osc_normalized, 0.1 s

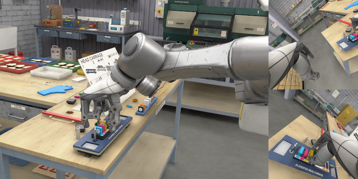R 609 232 91, 1 0 -100, 100 1 1, 11, tips 15 31 134, 18 67 136, 7 49 68, -11 46 60. L 433 511 229, 0 0 -100, -97 -24 0, 37, tips 13 -14 134, 16 -88 136, 7 -47 80, -11 -43 71. Base. Camera 54 1060 551, 43 -85 -31, -88 -47 5

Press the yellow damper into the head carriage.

[0.003, -0.001, -0.016, 0.000, 0.000, 0.000, 1.00, 0.000, 0.000, 0.000, 0.000, 0.000, 0.000, 0.000, 0.000, 0.000, 0.000, 0.000, 0.000, 0.000, 0.000, 0.000, 0.000, 0.000, 0.000, 0.28, 0.000, 0.000, 0.000, 0.000, 0.000, 0.000, 0.000, 0.000, 0.000, 0.000, 0.000, 0.000, 0.000, 0.000, 0.000]
